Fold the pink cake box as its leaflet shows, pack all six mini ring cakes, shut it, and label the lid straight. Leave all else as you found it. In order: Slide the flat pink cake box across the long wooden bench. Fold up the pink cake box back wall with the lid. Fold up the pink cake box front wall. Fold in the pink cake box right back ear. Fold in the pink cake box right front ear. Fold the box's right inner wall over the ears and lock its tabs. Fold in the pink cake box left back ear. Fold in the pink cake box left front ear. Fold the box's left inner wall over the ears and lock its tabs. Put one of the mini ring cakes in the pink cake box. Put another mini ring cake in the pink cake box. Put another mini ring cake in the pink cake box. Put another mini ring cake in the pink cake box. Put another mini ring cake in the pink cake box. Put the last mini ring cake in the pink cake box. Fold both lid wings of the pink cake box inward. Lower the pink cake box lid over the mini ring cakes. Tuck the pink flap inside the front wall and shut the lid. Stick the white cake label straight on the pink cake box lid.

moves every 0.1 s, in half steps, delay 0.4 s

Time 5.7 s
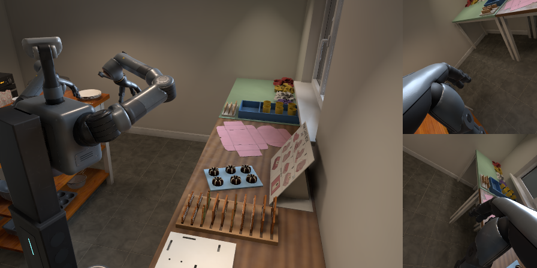C526 R401638625500600499555501584096t517487622i529606623m506607625r482607621e457595548 L308647659500600500446500416096t517513622i529394623m506393625r482393621e259658582

B516499515
R501502504 B524500523
L499502504 B532500532
R499502506 B538501537
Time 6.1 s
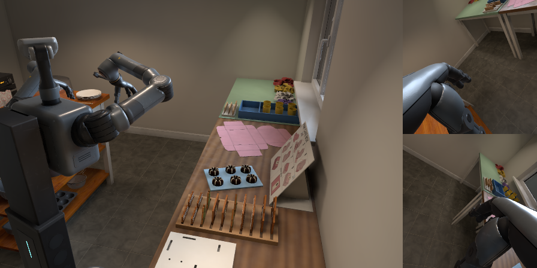C526 R399638625500600499553500585096t517487622i529606623m506607625r482607621e457595550 L305647657500600501447500415096t517513622i529394623m506393625r482393621e258658581

B544502541
L500502502 B550502546
R500500502 B555503548
B560504550
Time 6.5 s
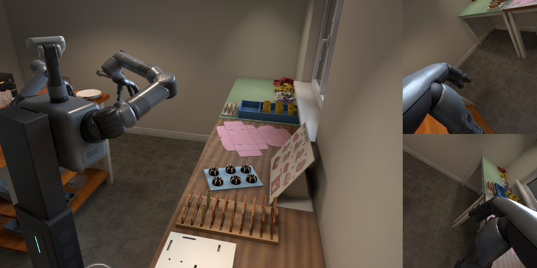C526 R399638637500600499549500587096t517487622i529606623m506607625r482607621e461596567 L304647665500600501451500413096t517513622i529394623m506393625r482393621e260658586

B564504552
B568504552
B569505553
B570505554
